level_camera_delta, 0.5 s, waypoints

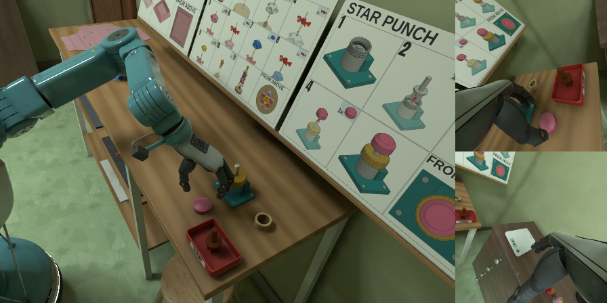R -281 308 179, 0 100 0, 84 0 -54, 96, tips 15 -12 123, 21 106 124, 4 106 125. L -12 517 486, 0 100 0, -99 0 11, 58, tips 15 -10 124, 24 -83 125, 6 -83 125. Base. Camera 581, 5 64 77, 100 -8 0

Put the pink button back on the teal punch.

R500500500 L500510500500500500499t500500500i500500500m500501500 B500500500
